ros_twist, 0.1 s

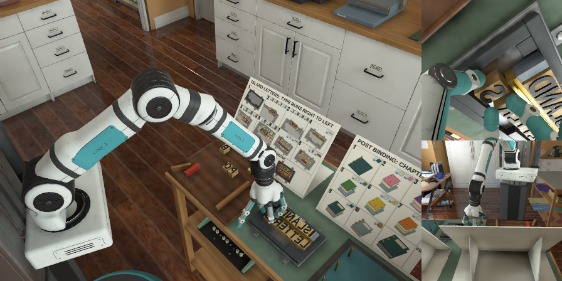R 659 -59 44, 7 -18 -98, 36 -91 20, 33, tips 0 -25 147, 105 -34 135, 14 19 147, -15 20 147, -107 -34 135. Base. Camera 288 -684 1057, 21 70 -68, 94 -33 -5

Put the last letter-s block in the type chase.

twist: {linear: {x: 0.008, y: -0.011, z: 0.002}, angular: {x: -0.19, y: -0.10, z: 0.00}}
gripper: {position: 0.035}
thumb: {thumb_x: 0.000, thumb_y: 0.000, thumb_z: 0.000}
index: {index_x: 0.000, index_y: 0.000, index_z: 0.000}
middle: {middle_x: 0.000, middle_y: 0.000, middle_z: 0.000}
ring: {ring_x: 0.000, ring_y: 0.000, ring_z: 0.000}
little: {little_x: 0.000, little_y: 0.000, little_z: 0.000}
cmd_vel: {linear: {x: 0.000, y: 0.000}, angular: {z: 0.00}}
